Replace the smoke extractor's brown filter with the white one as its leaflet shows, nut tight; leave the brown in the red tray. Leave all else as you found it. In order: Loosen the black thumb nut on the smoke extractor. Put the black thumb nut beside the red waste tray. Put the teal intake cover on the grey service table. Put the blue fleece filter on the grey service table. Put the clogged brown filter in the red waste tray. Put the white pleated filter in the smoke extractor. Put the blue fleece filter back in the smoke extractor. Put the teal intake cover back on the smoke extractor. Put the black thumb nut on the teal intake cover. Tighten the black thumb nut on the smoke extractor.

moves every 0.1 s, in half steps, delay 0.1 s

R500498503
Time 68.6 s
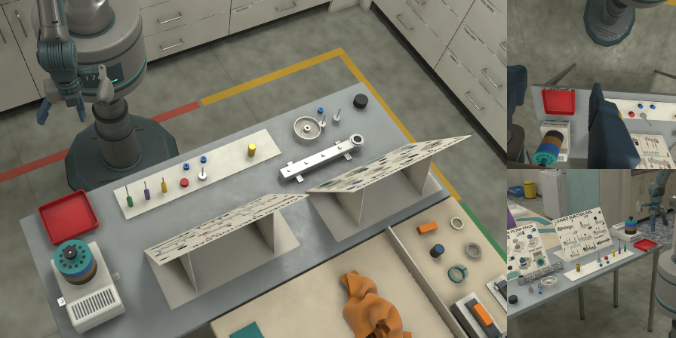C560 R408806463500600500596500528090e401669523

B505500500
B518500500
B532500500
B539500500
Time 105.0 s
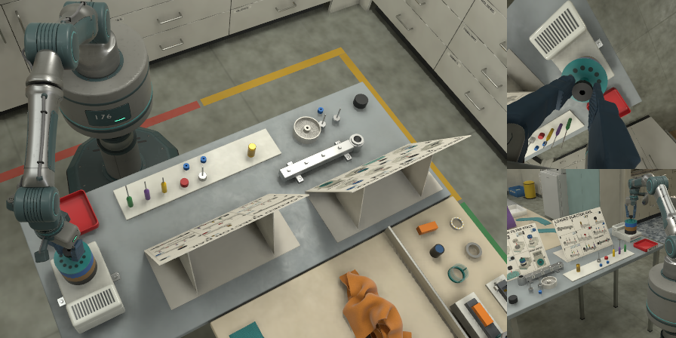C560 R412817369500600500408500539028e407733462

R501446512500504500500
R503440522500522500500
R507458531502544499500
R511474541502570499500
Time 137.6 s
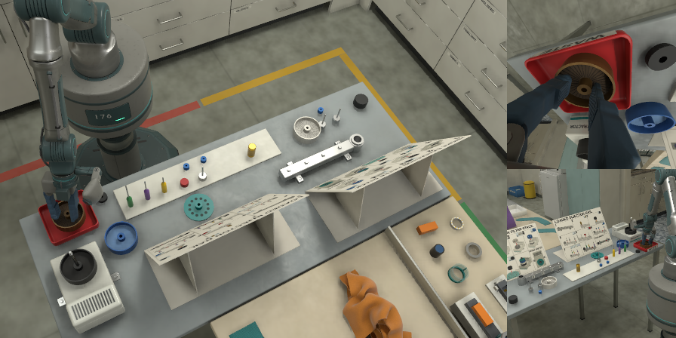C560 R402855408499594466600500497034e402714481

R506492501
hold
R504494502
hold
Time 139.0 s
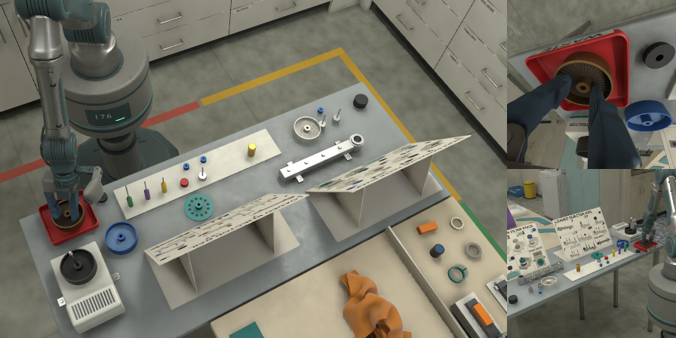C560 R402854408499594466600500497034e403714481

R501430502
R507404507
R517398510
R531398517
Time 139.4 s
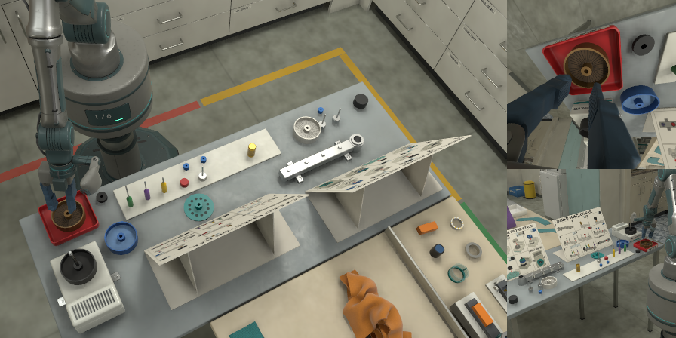C560 R403840409499594465600500497034e403708490

R546404524500498500500
R563418534500484500500
R579436543500472500500
R589456547500466500500
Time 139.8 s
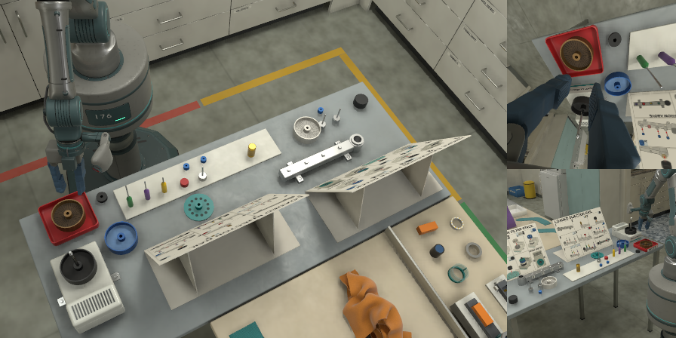C560 R414821414501594465600500504034e406700507

R596472550500466500500
R598486553499468498500
R599494555499470498500
R599498555499472498500
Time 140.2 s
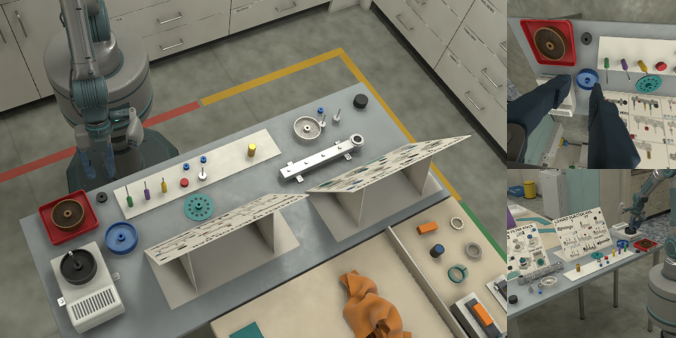C560 R434816425509593465596501527034e409696518

R601498554499472498500
R599500555500472497500
R599500555500472497500
R599500555499470498500
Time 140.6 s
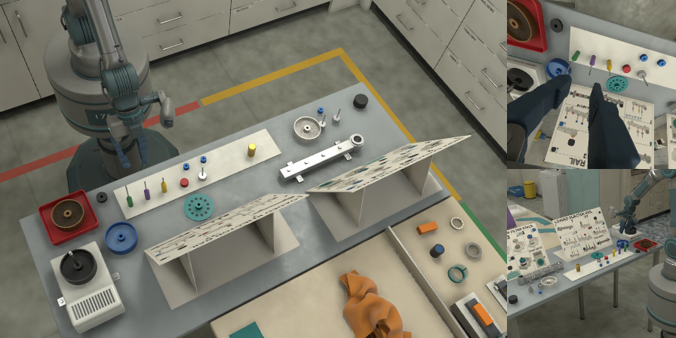C560 R455815436516593467589502546034e412695523

R601500557499470498500
R601500557500472497500
R599500555500472497500
R599500555500470497500
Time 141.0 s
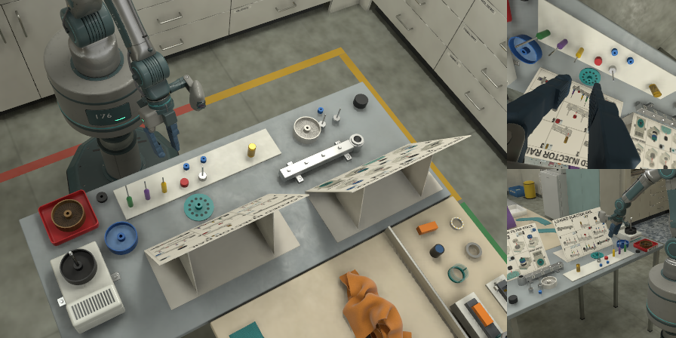C560 R477815448522593469577502563034e416695525

R599500555500470497500
R598500556500472497500
R598500556500472497500
R599500558500472497500
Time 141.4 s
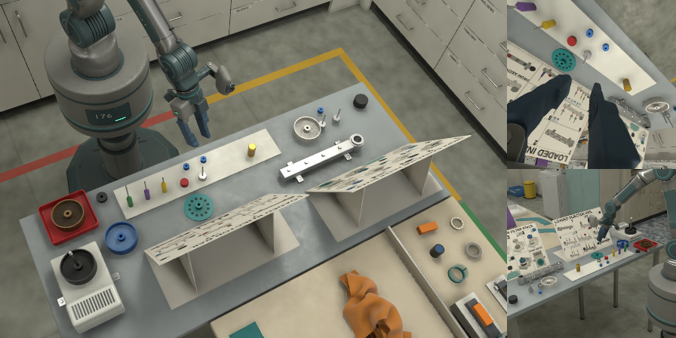C560 R498815459528592474563502578034e423697525

R599500555502472496500
R598500556502470496500
R598498556502470496500
R598498556502472496500
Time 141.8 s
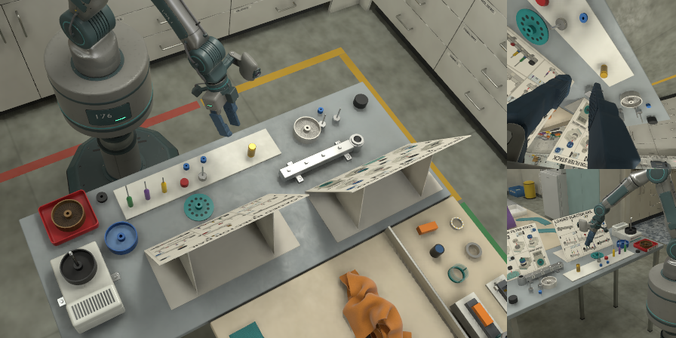C560 R519815471534592481545502589034e432699524

R596500557500472497500
R598500556499470496500
R598500556501470494500
R595500556502472496500
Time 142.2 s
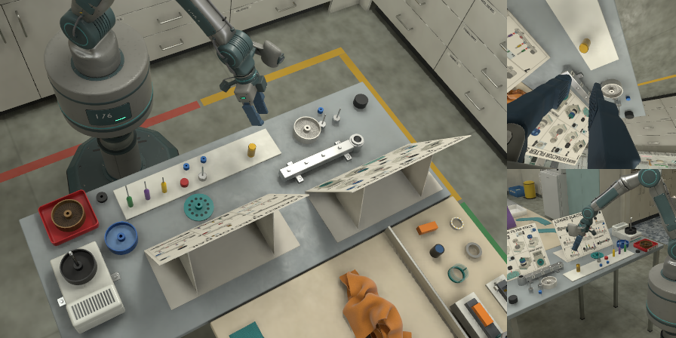C560 R540815482538592489525501597034e442703524

R595502556502472496500
R595514556500468497500
R591528553500466497500
R582550548502472496500
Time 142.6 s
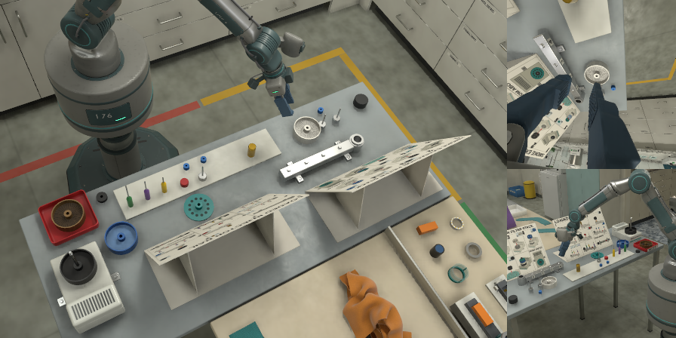C560 R561817494541591498503501600034e455710523

R569568540502478496500
R549586529500488497500
R531596520
R515588511
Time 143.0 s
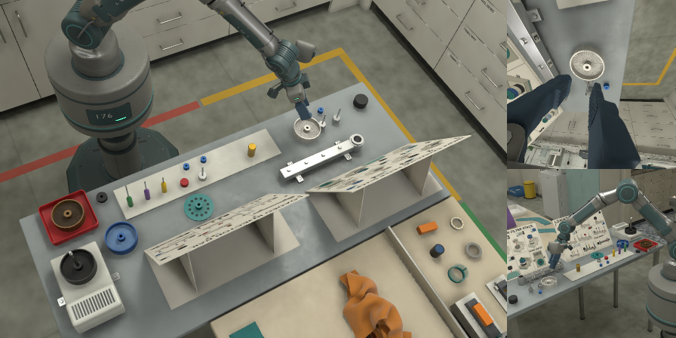C560 R574833501541591504490500600034e470721522

R505568504
R498536501
R496512501
hold
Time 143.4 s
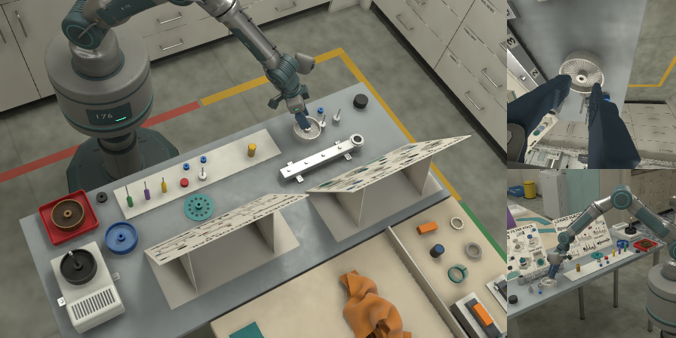C560 R576845502542591504490500600034e476728521

hold
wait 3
R496496501
hold
hold
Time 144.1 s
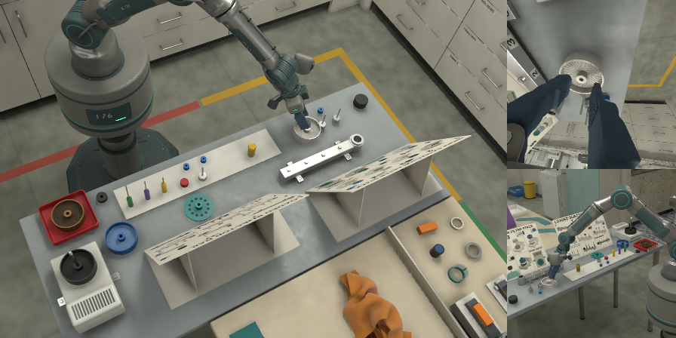C560 R575845502542591504490500600034e476728521

hold
R515510497
R529524492
R525536494
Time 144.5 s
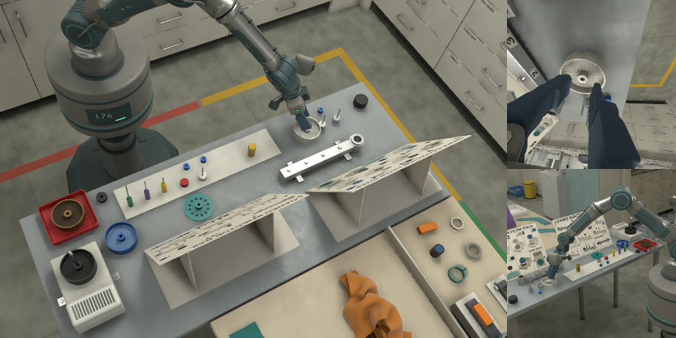C560 R578847501542591504490500600034e477729521

R512538496
R502530496
R498520494499500498466
R498508497
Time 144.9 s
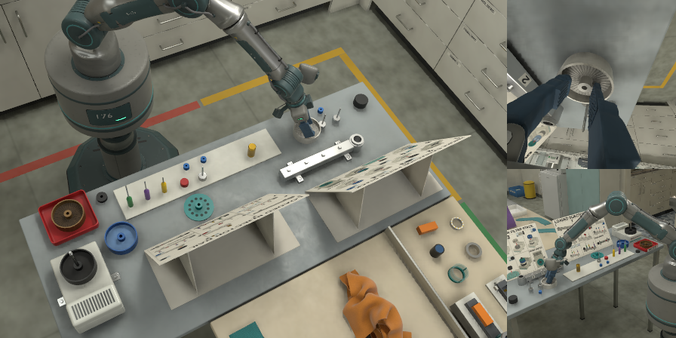C560 R581855500542591504490500600034e482736519

R497502500
hold
hold
hold
hold
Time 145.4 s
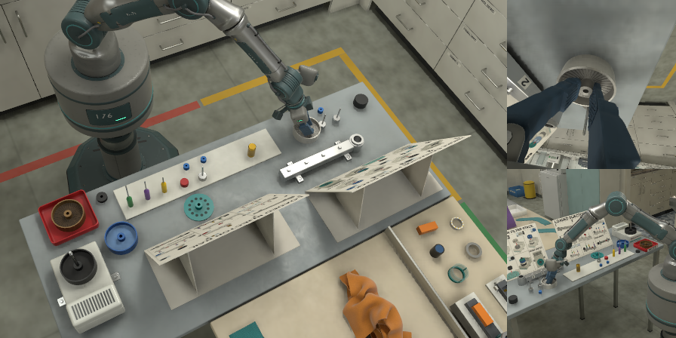C560 R581856500542591504490500600019e483737518

R493494500
R489486498
R489460498
R489436498
R487410495
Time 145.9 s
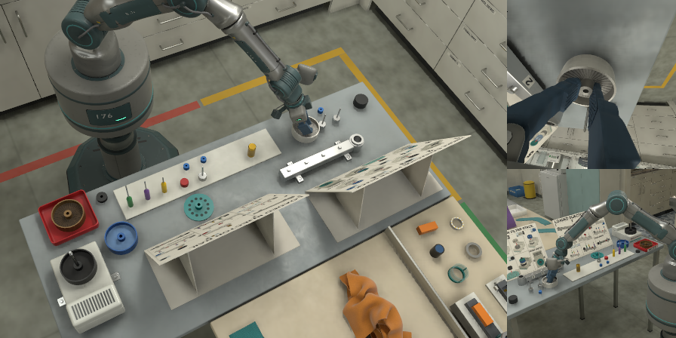C560 R579852499542591504490500600019e481735519

R483396490
R470396477500504500500
R453408464500510500500
R437426449498520501500
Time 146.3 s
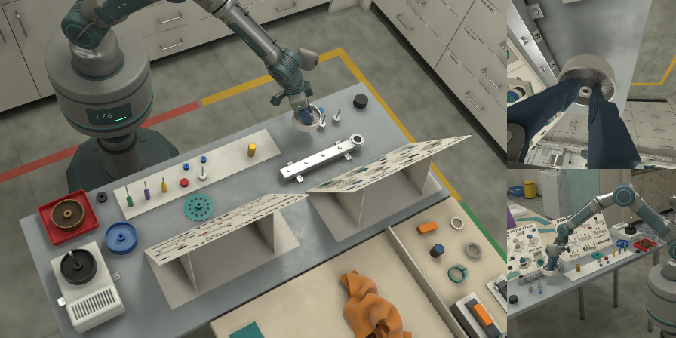C560 R575832496542591503492500600019e471724520

R425446438497526502500
R419466432497528502500
R414478429498526501500
R411482428498526501500
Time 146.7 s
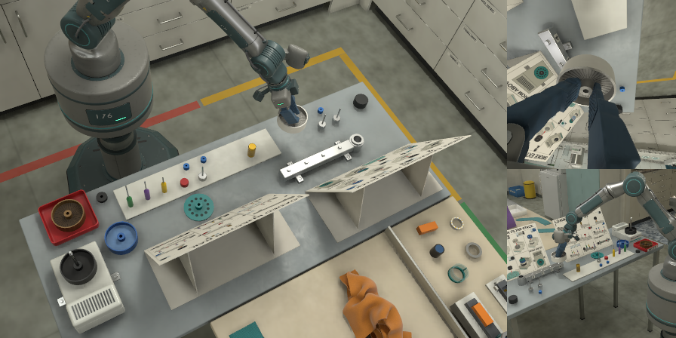C560 R561821484542591495509501600019e458713519

R411482428497526502500
R411484428497526502500
R411484428497526502500
R411484428497526502500
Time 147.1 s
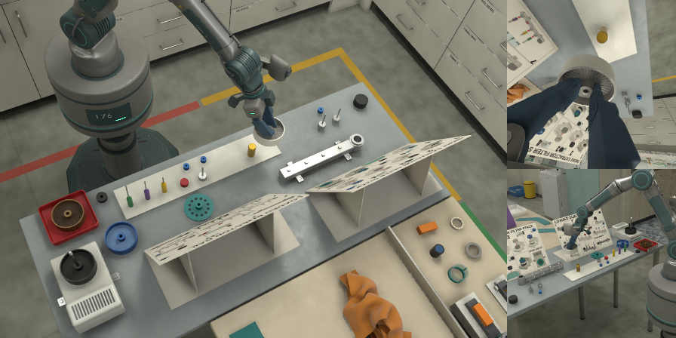C560 R542817468540591486527502596019e447707517

R411484428497526502500
R411484428497526502500
R411484428497526502500
R411484428497526502500
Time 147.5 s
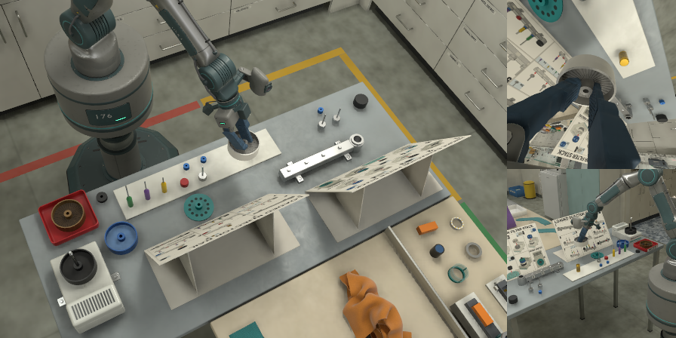C560 R523814453536591478545504589019e438703516

R411484428497526502500
R411484428497526502500
R410484427497526502500
R410482427498526501500
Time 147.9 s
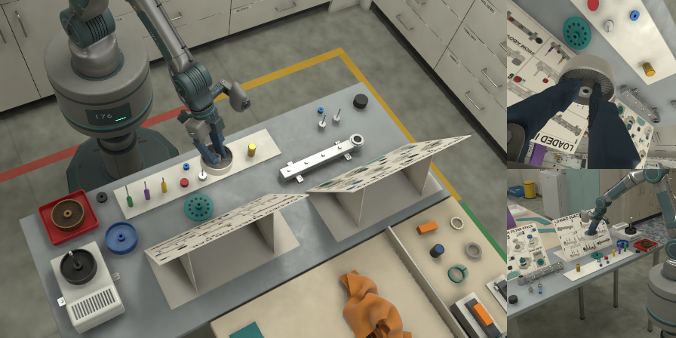C560 R505811437530591470561506579019e430701514

R411482428500526500500
R411484428500524500500
R411484428499524498500
R409484429499526498500
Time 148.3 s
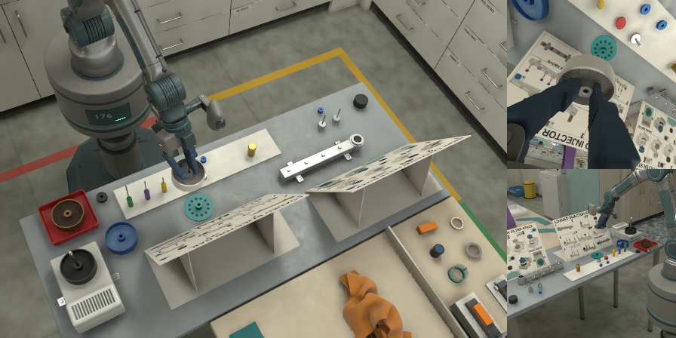C560 R486808422525591466574505567019e424701511

R409484429500526500500
R411484428500524500500
R411486428499524498500
R410484431499526498500
